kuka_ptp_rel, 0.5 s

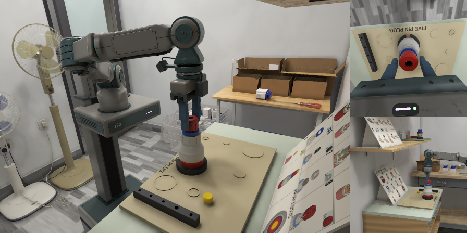R joints 49 70 90 73 110 -96 -164, 652 -134 162, 0 0 -100, -15 99 0, 53. Torso joints 534. Camera 980 -553 394, -63 68 -38, 75 66 -6

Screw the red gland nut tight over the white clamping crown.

PTP_REL {A1 0.02, A2 0.07, A3 0.03, A4 -0.13, A5 0.01, A6 0.00, A7 -2.57}
GRIP(30.6)
